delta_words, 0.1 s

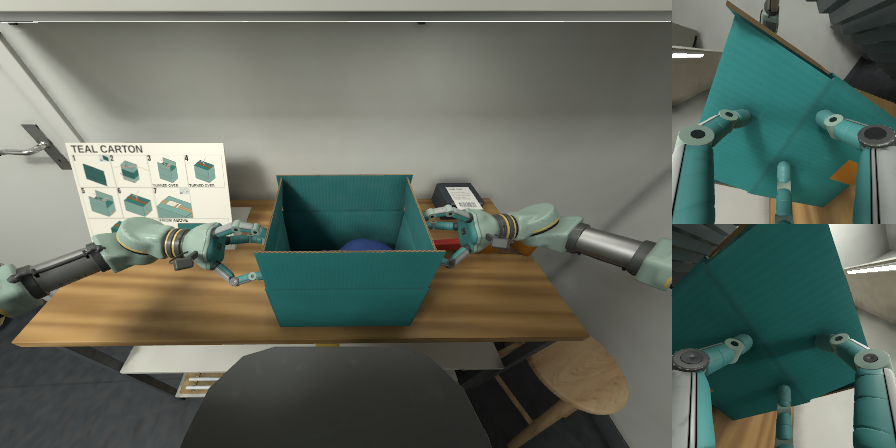R 185 388 356, -99 13 0, -7 -49 87, 80, tips 0 -48 146, 42 24 147, -41 24 146. L -145 388 314, 99 13 0, -6 49 -87, 81, tips 0 48 146, 42 -24 147, -41 -24 146. Base. Head 0 45. Camera 1365, 0 71 71, 100 0 0

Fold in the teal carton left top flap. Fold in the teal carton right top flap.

R left 6 down 3 near 1 ccw 1 tipright 10 open 1t500500501i500501500m500501501 L right 6 down 2 near 1 cw 1 tipleft 10 open 1t500501500i499500500m498500500 B500500500 E499500
